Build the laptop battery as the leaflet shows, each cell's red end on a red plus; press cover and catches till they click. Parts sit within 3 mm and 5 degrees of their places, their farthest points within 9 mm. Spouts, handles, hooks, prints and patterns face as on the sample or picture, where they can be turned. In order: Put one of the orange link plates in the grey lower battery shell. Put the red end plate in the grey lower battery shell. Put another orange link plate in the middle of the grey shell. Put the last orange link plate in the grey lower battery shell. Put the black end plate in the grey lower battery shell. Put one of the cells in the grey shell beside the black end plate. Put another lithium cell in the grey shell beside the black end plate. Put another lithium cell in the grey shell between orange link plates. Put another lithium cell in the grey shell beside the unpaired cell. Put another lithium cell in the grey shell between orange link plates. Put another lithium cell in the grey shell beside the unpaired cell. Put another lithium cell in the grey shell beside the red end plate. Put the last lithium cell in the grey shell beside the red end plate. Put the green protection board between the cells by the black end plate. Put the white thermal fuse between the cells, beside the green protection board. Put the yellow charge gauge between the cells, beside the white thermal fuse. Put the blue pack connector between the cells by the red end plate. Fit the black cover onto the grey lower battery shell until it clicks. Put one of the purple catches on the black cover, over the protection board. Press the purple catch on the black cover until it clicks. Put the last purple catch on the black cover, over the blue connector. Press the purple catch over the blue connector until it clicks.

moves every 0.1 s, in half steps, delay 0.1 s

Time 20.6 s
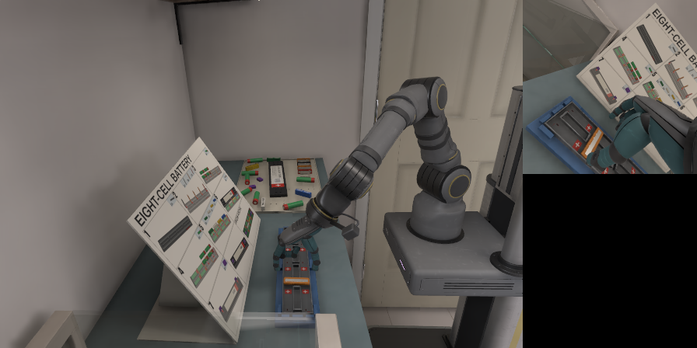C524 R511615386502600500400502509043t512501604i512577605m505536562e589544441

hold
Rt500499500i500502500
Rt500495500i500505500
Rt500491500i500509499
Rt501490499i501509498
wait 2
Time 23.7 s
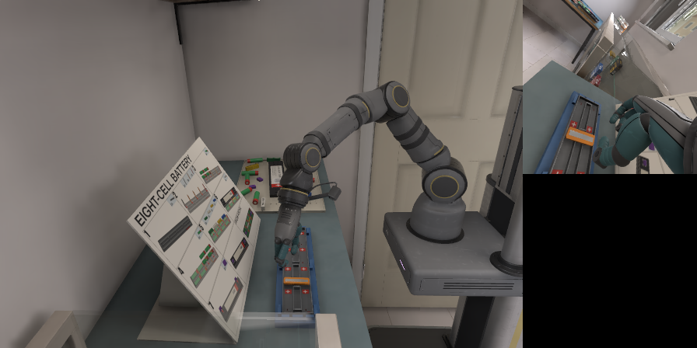C524 R508613389500600500454500411015t514519590i514558591m505536562e576552463

R498510503498452499500
R499512502497456500500
R499520502499468502500
R502526501500482500500
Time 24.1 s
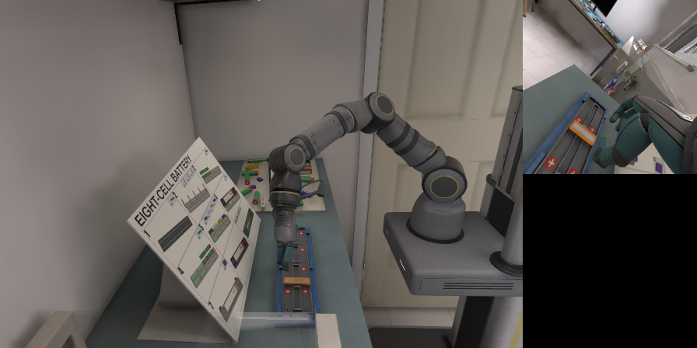C524 R507615389500600500481500402017t514519591i514560592m505536563e569559466

R502526501
R502520501
R500514500
R499510502
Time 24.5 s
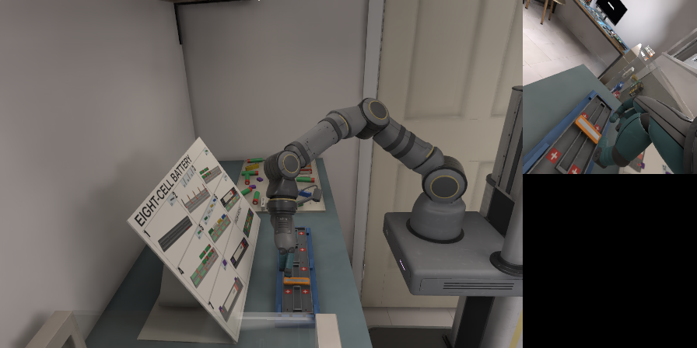C524 R507619389500600500488500401017t514519591i514560592m505536563e567562466

R499506502
hold
hold
hold
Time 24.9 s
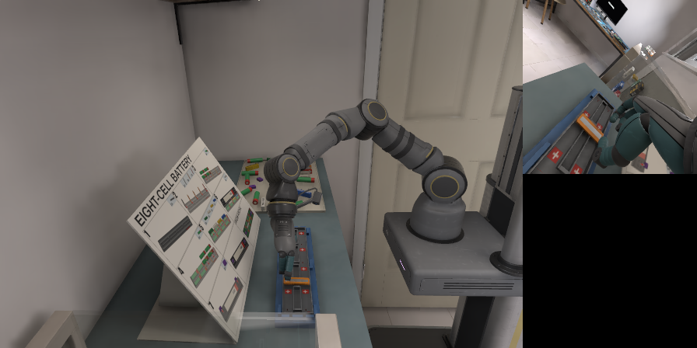C524 R507621389500600500488500401017t514519591i514560592m505536563e566562466

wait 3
R502506501
R502514501
R502522501
R502526501
R502528501
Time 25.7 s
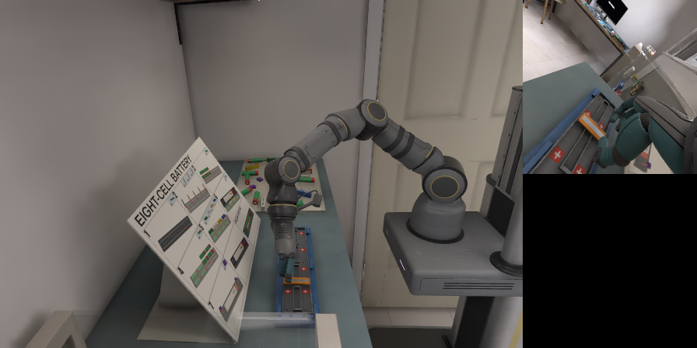C524 R507622389500600500488500401017t514519591i514560592m505536563e566563466

R500526500
R500520500
R499514502
hold
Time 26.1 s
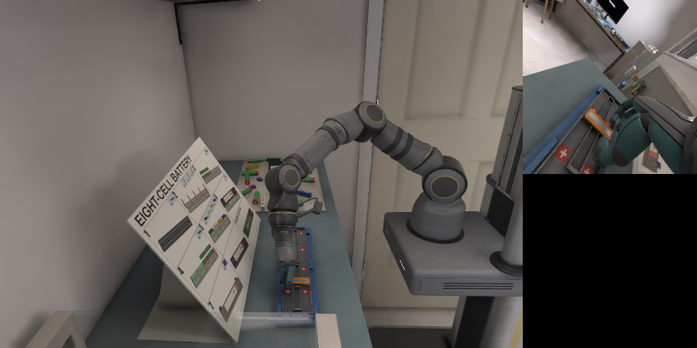C524 R507627389500600500488500401017t514519591i514560592m505536563e565564466

hold
hold
hold
Rt501506499i500495500
R502500501
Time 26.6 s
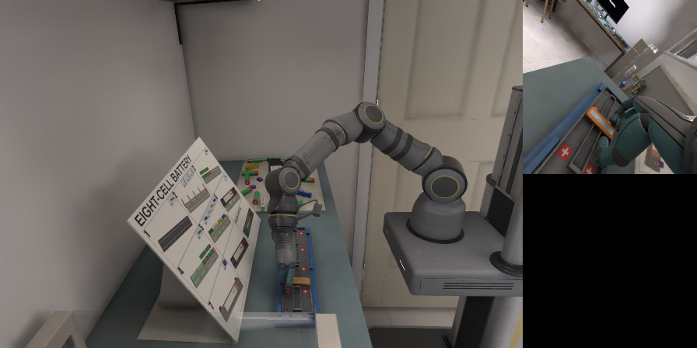C524 R507628389500600500488500401017t514519591i514560592m505536563e565565467

Ri500495500
Ri501495500
Ri501495500
Rt500501500i501495500
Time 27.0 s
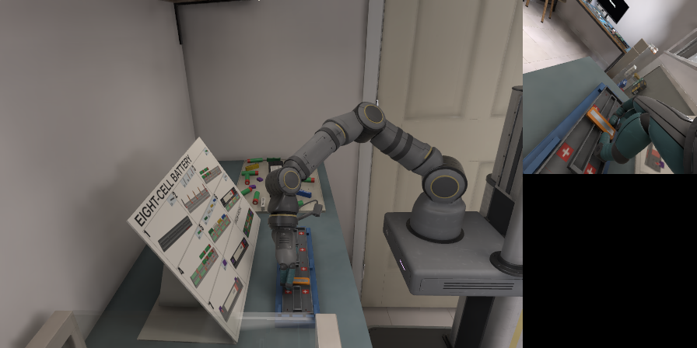C524 R507628389500600500488500401008t515524590i515554592m505536563e565564467

Rt499498500i500499499
R499500502t500501499i500498498m500500498
Rt500502499i500497498m500500497
Rt500504499i500496499
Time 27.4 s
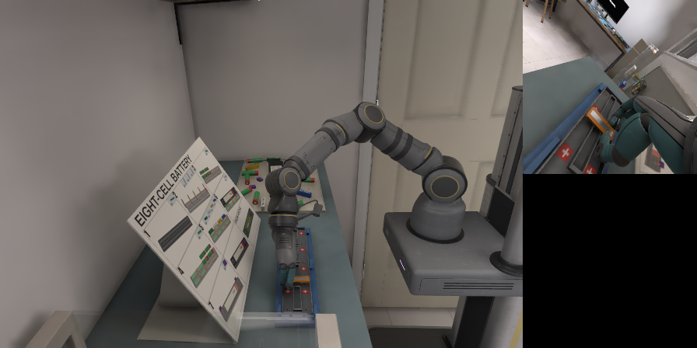C524 R507628389500600500488500401008t514524590i515552591m505536562e565564467

Rm500500497
Ri501496499m500500497
Rt501504499
Rm500500497
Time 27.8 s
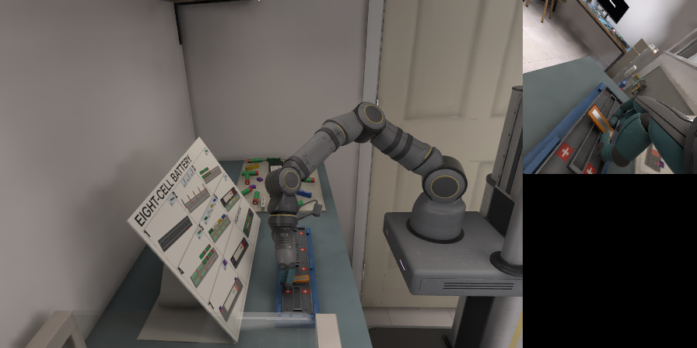C524 R507628389500600500488500401007t514525590i515552592m505536558e565565467

hold
hold
Rm500501498
R500498500
R500492500
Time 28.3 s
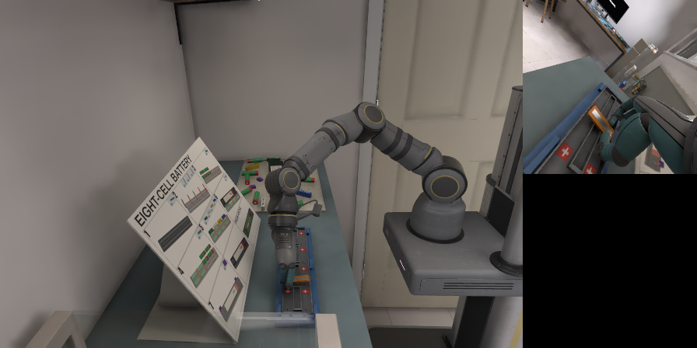C524 R507628389500600500488500401007t515525590i515552592m505537555e565565467

R500484500
R502472501
R500462503
R500458503
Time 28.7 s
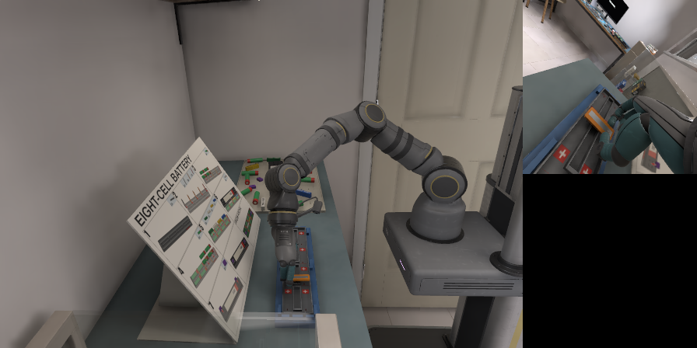C524 R507625389500600500488500401007t515525591i515551592m505537554e565564466

R500462500
R500474500
R500484500
hold
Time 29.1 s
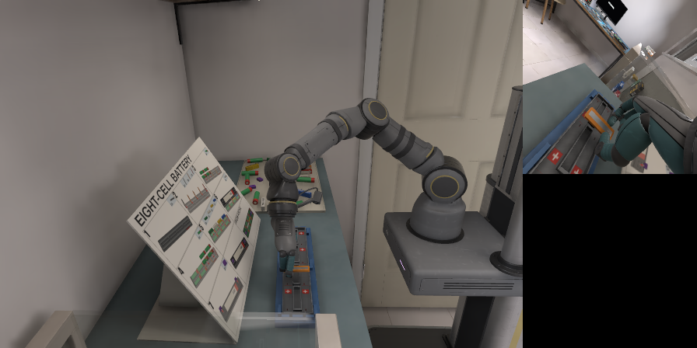C524 R507620389500600500488500401007t515525591i515551592m505537554e566562466

hold
hold
hold
hold
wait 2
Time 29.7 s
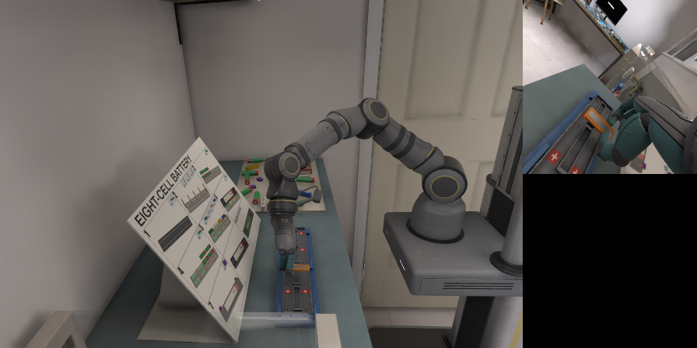C524 R507619389500600500488500401007t515525591i515551592m505537554e567562466

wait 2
R501488498502510501500
R501476496502520501500
R500468490502530501500
R500468487503538500500
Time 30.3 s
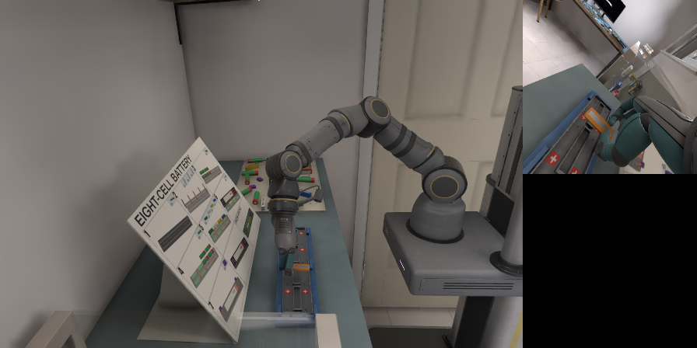C524 R507618389500600500484500401007t515525591i515551592m505537554e568560465

R502472481503542500500
R503476477504544501500
R503488472504546501500
R502500474504546501500
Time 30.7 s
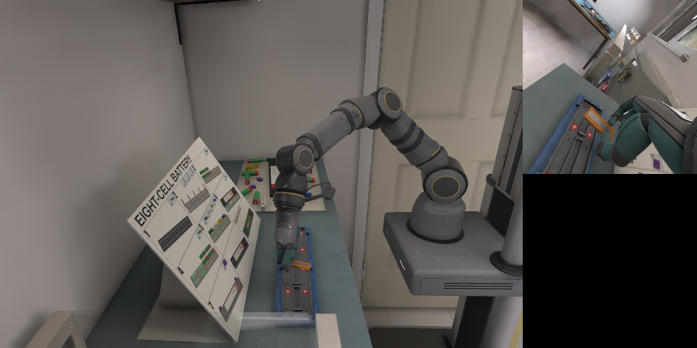C524 R508613386500600502462502407007t515525591i515551592m505537554e573554461

R501512478503546500500
R502520484503544500500
R500526490503544500500
R500530493503544500500
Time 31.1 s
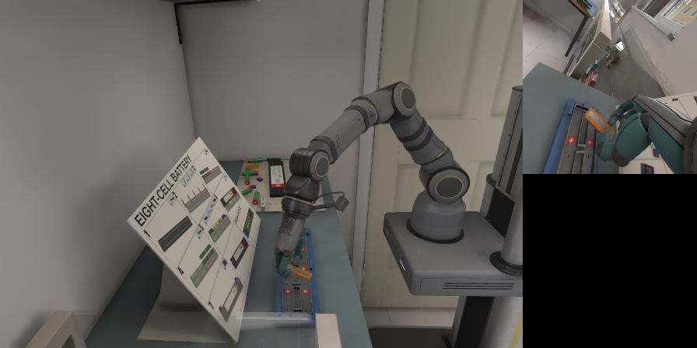C524 R508615382501600504440504420007t515525591i515551592m505537554e578550454

R500532497503546500500
R498532499503546500500
R500534500503542500500
R499534502503534500500
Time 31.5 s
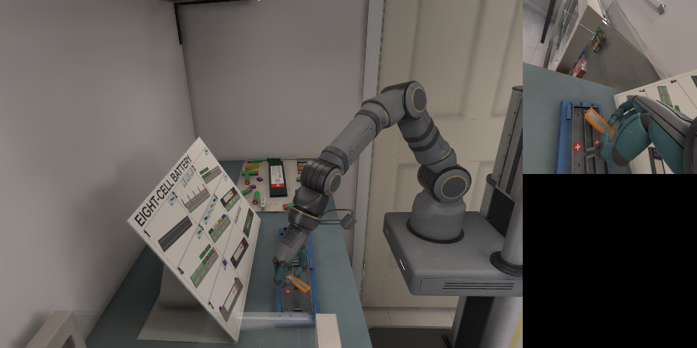C524 R508620381503600506421506439007t515525591i515551592m505537554e581548447

R499532502503522500500
R499528502
R500522503500504500500
R502516501
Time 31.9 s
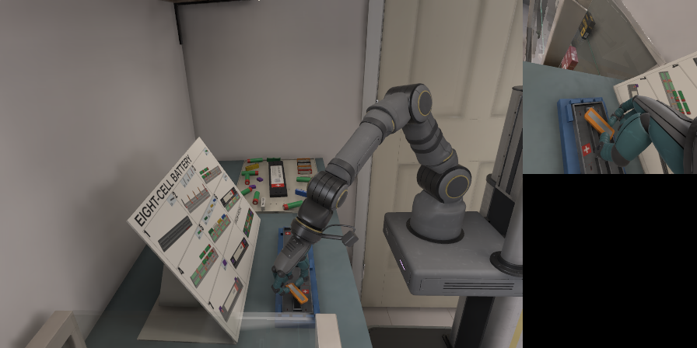C524 R508626381505600506413507451007t515525591i515551592m505537554e581548442

hold
hold
hold
hold
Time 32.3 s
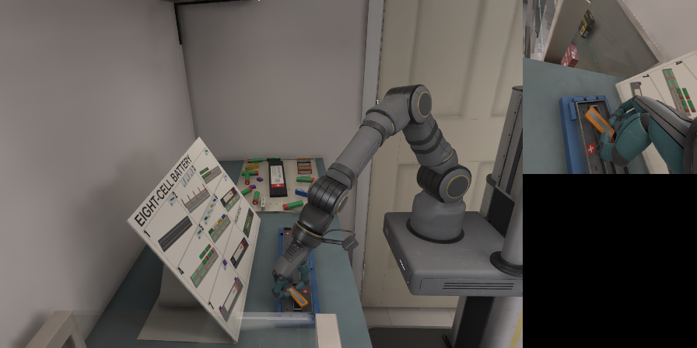C524 R508628381504600506413507452007t515525591i515551592m505537554e581549442

hold
Rt500502499i500498499
R499502502t500500501i500499500
Rt500499500i500501500
Rt500498500i500502500
Rt500497500i500503500
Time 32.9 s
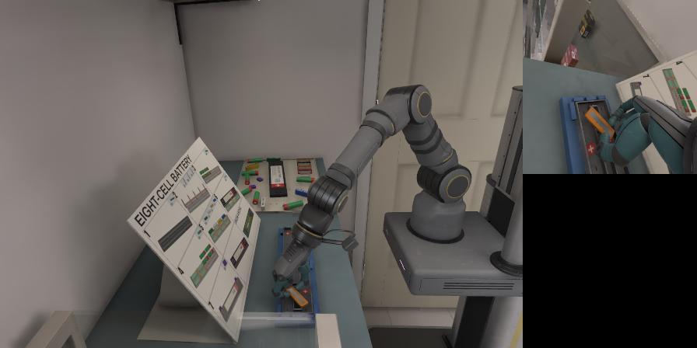C524 R508628381504600506413507452008t515524591i515552592m505537554e581549442

Rt500496500i500504500
Rt499495500i499509500m500499503
Rt499497500i498509500m500500505
Rt499499500i498509500m500500505
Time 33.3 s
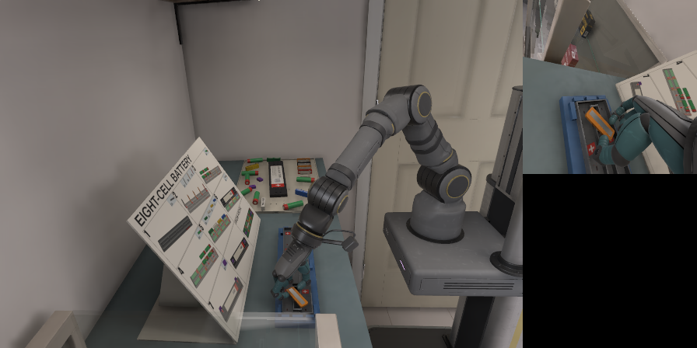C524 R508628381504600506413507452014t515519590i515556591m505537555e581549442

Rm500500505
hold
Ri498506501m500500503
Ri498506502
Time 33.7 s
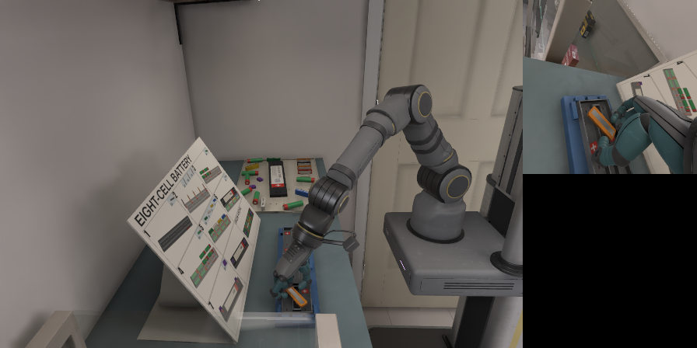C524 R508628381504600506413507452016t514519590i514559590m505537562e581549442

Rm500500501
Ri498506502
hold
R496496502i498506502
R496484502i498507503
R496470502
R496460502i499504502
